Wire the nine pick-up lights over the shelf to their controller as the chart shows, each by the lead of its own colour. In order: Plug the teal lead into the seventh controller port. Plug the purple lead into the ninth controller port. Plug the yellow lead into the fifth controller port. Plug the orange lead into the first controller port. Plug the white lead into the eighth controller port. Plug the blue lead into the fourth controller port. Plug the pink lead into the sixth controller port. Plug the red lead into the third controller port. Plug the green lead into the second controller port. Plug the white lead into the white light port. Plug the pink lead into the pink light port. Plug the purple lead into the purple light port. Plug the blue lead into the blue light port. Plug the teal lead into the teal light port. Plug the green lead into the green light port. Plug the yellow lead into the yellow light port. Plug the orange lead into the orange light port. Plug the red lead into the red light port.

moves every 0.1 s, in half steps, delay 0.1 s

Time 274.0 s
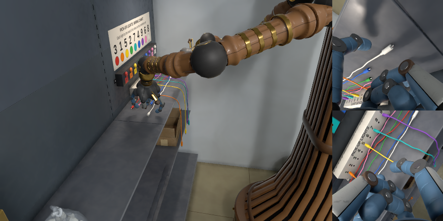C528 R512624610445568548560572466000t500527636i519500679m500476591r480499679e622604646 L467650536490594534471530409000t500474637i554500679m500522587r446500679e530554429

R573530537499492504500t500507486m500501512 Lt500499497
R578536539498492505500t500507487m500501512e597474560
R580540543498492505500e597458567
R574550550499492504500t500506486 Lt500499498
R563558551498490505500t500506485
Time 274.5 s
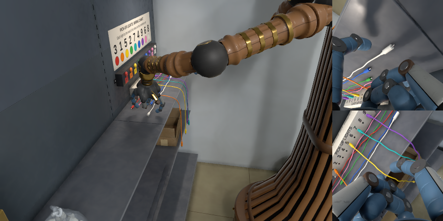C528 R533634621438565543558576471000t500528637i519500679m500476591r480499679e649601659 L467650536490594534471530409000t500474636i554500679m500522587r446500679e530554429

R549564552496488506500 L501498497
R538572556496486508500e594462525 Lt500499497
R528576558498484507500e583468517
R519578557496486508500e563476509
R501572549498488507500m500501513e533490503 Lt500499498
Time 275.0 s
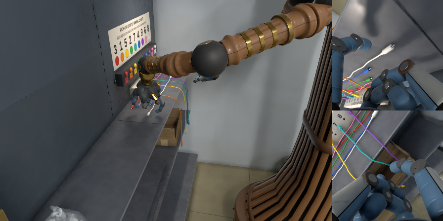C528 R544654636429561534556579476000t500528636i519500679m500476592r480499679e678592666 L467650536490594534471530409000t500474636i554500679m500522587r446500679e530554429

R485564535499492504500t500507486e505504496
R480548520498496501500e485510495
R478530510 Lt500499497
R486514503
hold
